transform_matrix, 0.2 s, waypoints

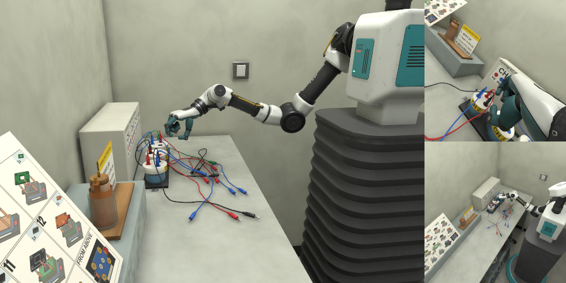R 614 -229 154, 37 25 -89, 81 38 44, 13, tips 17 28 106, 18 67 108, 6 43 74, -10 40 66, -21 39 59. Base. Camera 599 842 512, -11 -94 -33, -99 12 0
matrix: -0.455 0.810 0.370 0.614 0.888 0.385 0.251 -0.229 0.061 0.442 -0.895 0.154; gripper: 0.013; thumb: 0.017 0.028 0.106; index: 0.018 0.067 0.108; middle: 0.006 0.043 0.074; ring: -0.010 0.040 0.066; little: -0.021 0.039 0.059
base: 0.000 0.000 0.000

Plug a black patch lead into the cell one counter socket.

matrix: -0.283 0.917 0.279 0.599 0.937 0.202 0.285 -0.254 0.205 0.342 -0.917 0.145; gripper: 0.012; thumb: 0.017 0.027 0.106
